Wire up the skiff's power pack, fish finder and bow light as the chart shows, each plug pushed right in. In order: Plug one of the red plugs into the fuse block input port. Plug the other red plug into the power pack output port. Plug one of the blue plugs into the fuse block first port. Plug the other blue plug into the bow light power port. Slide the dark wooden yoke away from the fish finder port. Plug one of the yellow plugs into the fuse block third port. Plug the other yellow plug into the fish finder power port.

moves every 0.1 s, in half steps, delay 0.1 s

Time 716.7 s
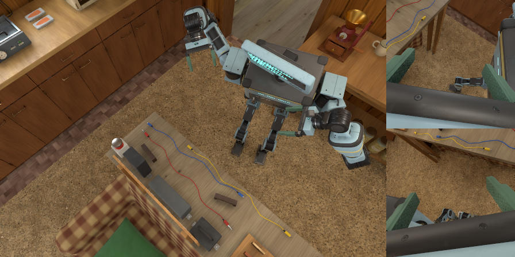C563 R500739454521566428406533504110e506749553 L586741380427560534538493592110e668771349

hold
R501494501 L501494501
R501480504e486494499 L501478504e503478503
R501464504499500501500e477482499 L501460504499500501500e504460507
R500450503e477468499 L501446504e504446510
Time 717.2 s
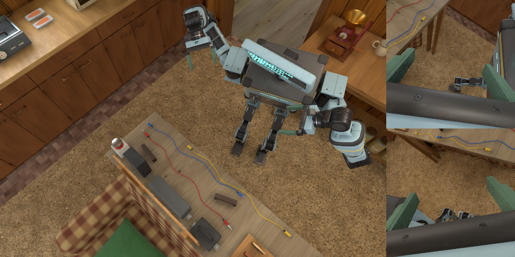C563 R501735454521566428406533503110e505749552 L586737381427559534538493592110e668769349

R501448501499500501500e480464499 L501448501499500501500e504448510
R501454501e484464501 L501456501e505454512
R501460501e487464504 L500460500e506456513
R501462501e488462505 L500462500e508456515
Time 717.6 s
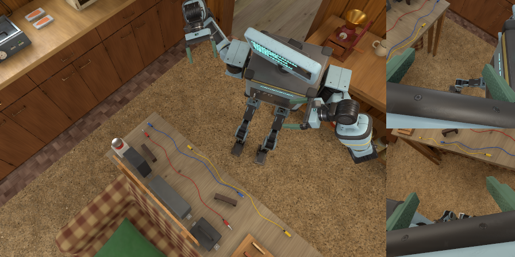C563 R501725455520565427405532503110e501741552 L587726382427559534538494592110e669758351

R500464500e487462506 L500464500e509458516
R497468497e486462505 L499470499e510464518
R496480493501500499500e484464506 L497484494501500499500e513472521
R498496491503500497500e487480501 L496502490503500497500
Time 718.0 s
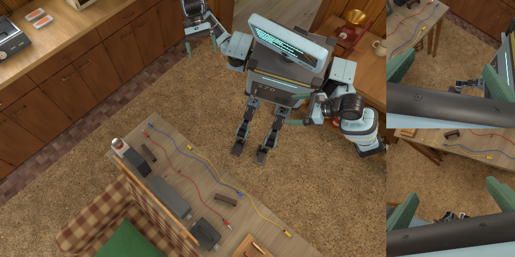C563 R501717455520565427405532503110e498733553 L586719381427559534538494592110e671749355

R497504494
hold
hold
hold
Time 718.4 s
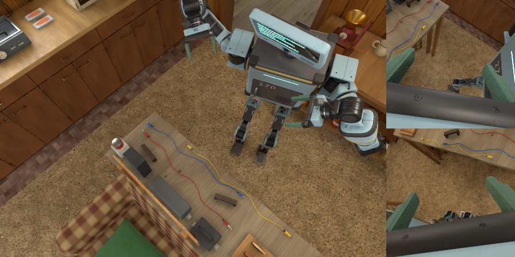C563 R500718453521566428406533503110e496730553 L586720380427559535538493592110e672749356

hold
B501498499
B503494496
B505489493
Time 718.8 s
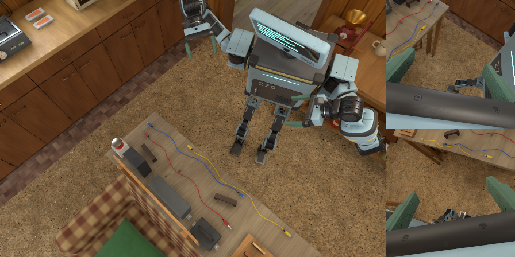C563 R500718454520566428406533504110e496730553 L586719380427559535538493592110e672748356

B506485491
B508481489
B510478486
B511475484
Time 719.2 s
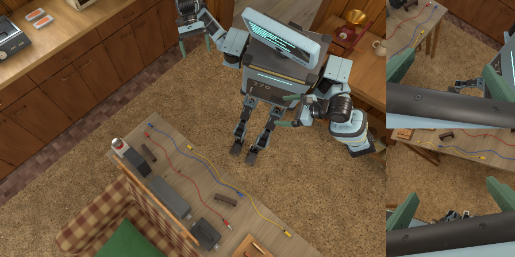C563 R492718457518566427406533507110e492730556 L575719381428559537541493591110e662748354

B512471483
B513468481
B515466479
B515465478
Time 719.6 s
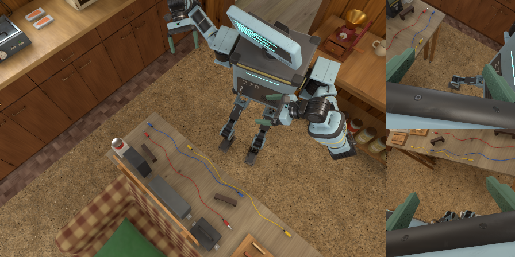C563 R477718464514566426406533512110e483730562 L556719383431559541546493589110e643748352

B516463478
B516462477
B516461476
B516461476
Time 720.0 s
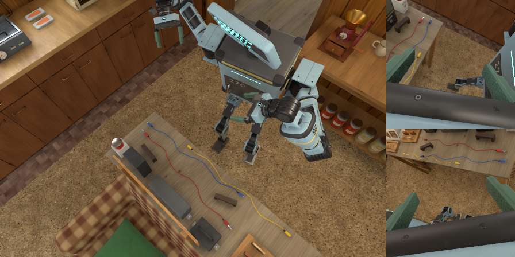C563 R460718473509566425407533518110e472730571 L533719387434559545552493585110e617748350

B517461476
B516462477
B516464478
B515466479
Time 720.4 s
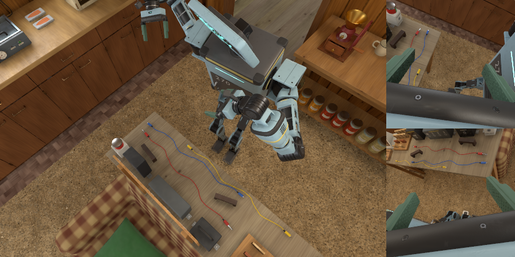C563 R442718484504566425409533525110e461730581 L509719393437560550557493582110e590748350

B514468480
B512470481
B511473483
L502500501 B510476485
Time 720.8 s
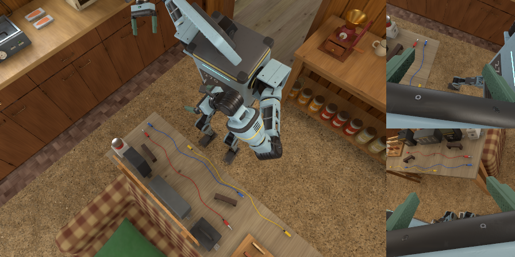C563 R428718494500566425411533530110e453730590 L490719400440560553562493578110e568748352

B509479488
B508483490
B506488492
B504492495
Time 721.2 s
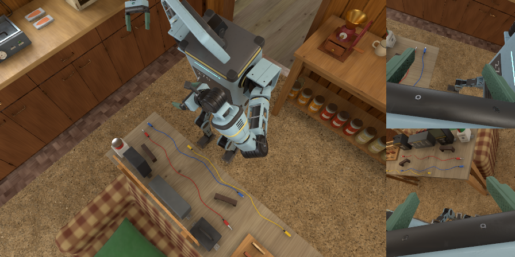C563 R419718501497566425412533533110e447730596 L478719404442560555565493576110e553748354

B502496498
hold
hold
E503501
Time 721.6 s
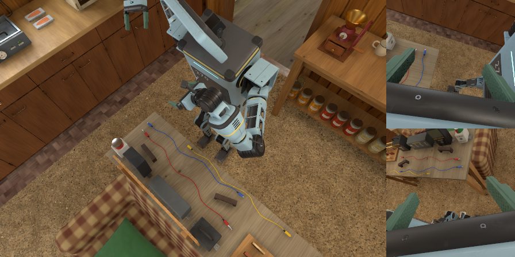C563 R418718502496566425412533533110e446730597 L476719405442560556565493575110e549748354

E520508
E550519
E585531
E612541
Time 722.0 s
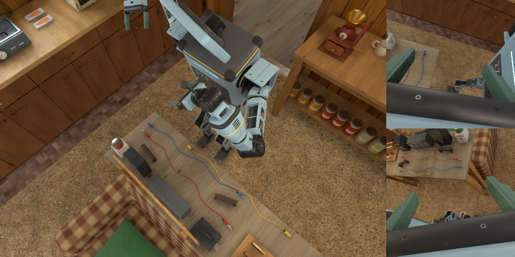C563 R418718502496566425412533533110e446730597 L476719405442560556565493575110e550748354

E624546
E618544
E596536
E561523
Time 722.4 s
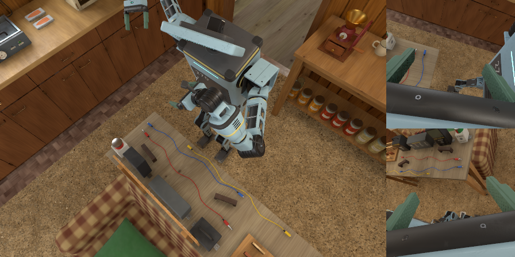C563 R418718502496566425412533534110e446730597 L476719405442560556565493575110e550748354

hold
hold
hold
hold
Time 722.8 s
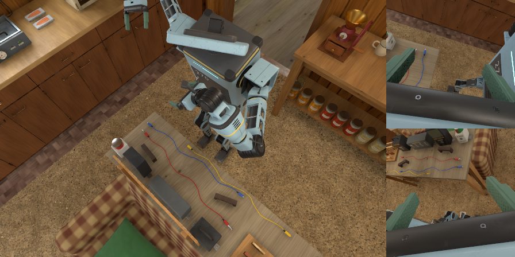C563 R418718502496566425412533534110e446730597 L476719405442560556565493575110e550748354

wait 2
L492514500
L482530501498502499492
L465552502495502497500
L451570502494504495487
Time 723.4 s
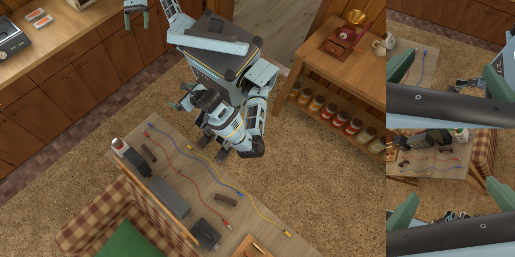C563 R418718502496566425412533534110e446730597 L474723405443560556566493575107e549750354

L442588502493504496500
L440594501493504496493
L438594501493504496500
L438594501493504496492
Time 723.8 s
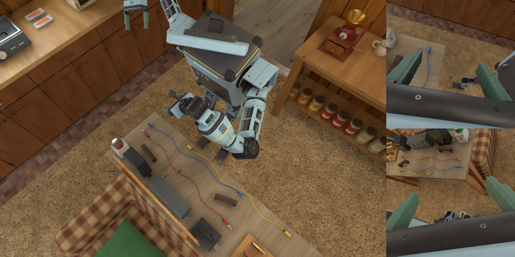C563 R418718502496566425412533534110e446730597 L462740405446565554568495573087e544758356

L438594501491504496500
L438594501491504496493
L438594501493504496500
L438596501493502496493
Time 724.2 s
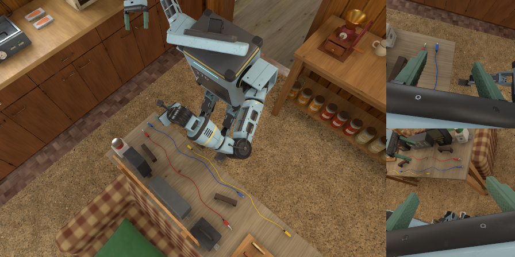C563 R418718502496566425412533534110e446730597 L449760405450570552570497571072e537766360

L438596501493502496500
L438594501493504496493
L438594501493504496500
L440592501491504496494
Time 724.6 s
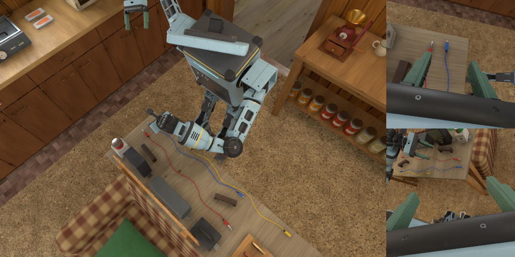C563 R418718502496566425412533534110e446730597 L435781405455574550572498569059e529773365

L442588500491504496500
L446578501493502496497
L461558501495500497500
L475538499496500499500
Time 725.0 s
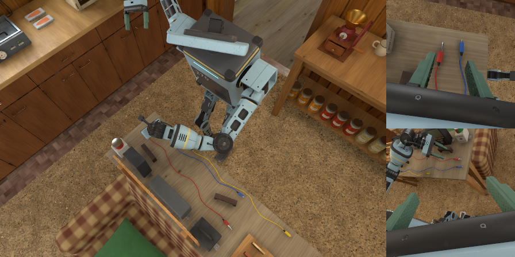C563 R418718502496566425412533534110e446730597 L423800405459578547574499567050e519777372

L487518499
hold
hold
hold
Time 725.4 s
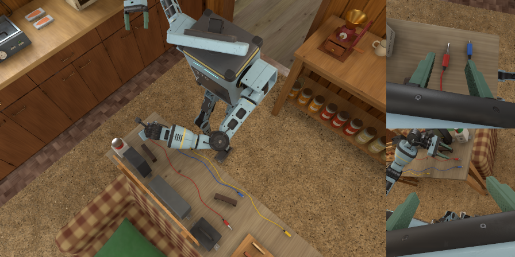C563 R418718502496566425412533534110e446730597 L419805405459579545574500567050e517777375

L497512503500500500494
L491526507500500500485
L488544510
L488554510500500500497
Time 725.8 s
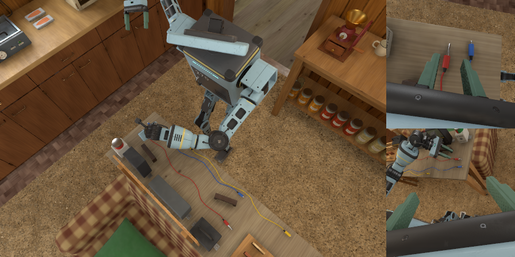C563 R418718502496566425412533534110e446730597 L418809406459579545574500567035e516779376

L491558507
L493552504
L496542501
L500532500500498500500
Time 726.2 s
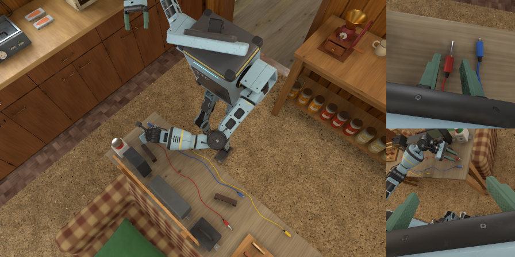C563 R418718502496566425412533533110e446730597 L416821407459579545574500567032e515783379

L500518500
L500510500
L500504500
hold
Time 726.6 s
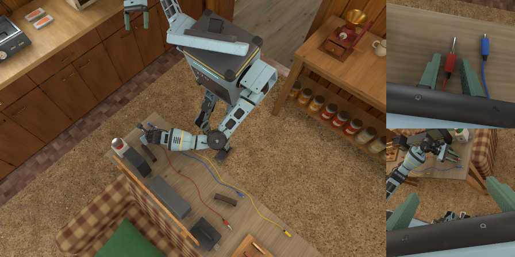C563 R418718502496566425412533533110e446730597 L416825407459579545574500568032e515785380

L500500500500500500468
hold
hold
hold
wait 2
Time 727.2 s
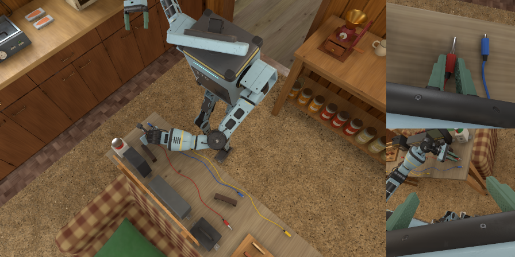C563 R418718502496566425412533533110e446730597 L416825407459579545574500568014e515785380

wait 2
L500490500
L502478499
L503456497
L506438492500496500500
